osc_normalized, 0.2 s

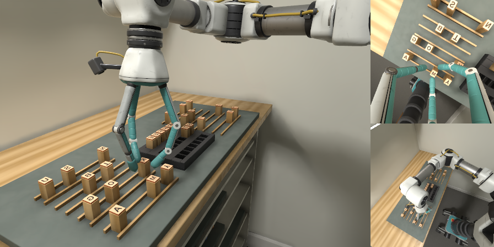R 432 49 97, 0 15 -99, -1 -99 -15, 32, tips 0 -22 200, 20 11 199, -19 12 200. Base. Camera 154 386 339, 45 -82 -36, -88 -48 -1

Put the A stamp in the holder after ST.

[-0.048, 0.264, -0.014, -0.002, -0.008, 0.015, 0.63, 0.000, 0.000, 0.000, 0.000, 0.000, 0.000, 0.000, 0.000, 0.000, 0.000, 0.000, 0.000]
